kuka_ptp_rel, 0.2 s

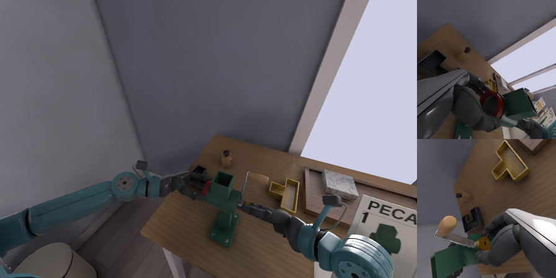R joints 28 19 -37 121 48 -63 121, 433 57 148, -3 100 0, 58 2 -82, 31, tips 11 22 124, 21 70 125, 4 67 124. L joints -3 58 -10 121 116 -24 40, 429 178 152, 2 -100 1, -93 -2 37, 53, tips 11 -12 124, 22 -79 126, 5 -80 125. Torso joints 252. Base. Head 27 36. Camera 169 41 543, 73 37 -58, 45 -89 0

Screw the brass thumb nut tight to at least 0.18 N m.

R: PTP_REL {A1 -1.97, A2 0.85, A3 -0.79, A4 0.74, A5 -3.31, A6 5.43, A7 -4.90}
R: GRIP(35.4)
R: SET_thumb({thumb_x 1.8, thumb_y -0.2, thumb_z 0.1})
L: PTP_REL {A1 15.45, A2 10.25, A3 -14.22, A4 0.72, A5 -5.09, A6 -4.58, A7 30.57}
L: GRIP(37.4)
